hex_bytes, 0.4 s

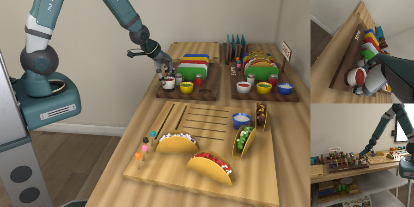R 30 426 1022, 21 94 -25, 61 7 79, 33, tips 15 14 124, 15 80 126, 7 44 63. Base. Camera 495, -3 46 89, 100 6 0

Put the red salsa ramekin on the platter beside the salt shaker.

81E80484F800800800CF8800800800800800800800800800800800800
